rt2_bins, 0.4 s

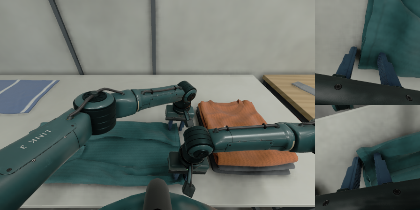R 302 -81 835, 0 8 -100, 0 100 8, 25. L 512 -82 835, 2 9 -100, 1 100 9, 39. Base. Head 0 42. Camera 112 0 1333, 74 0 -67, 0 -100 0

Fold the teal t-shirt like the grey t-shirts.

0 128 131 128 128 128 128 219 128 132 128 127 127 128 216 128 128 128 128 128
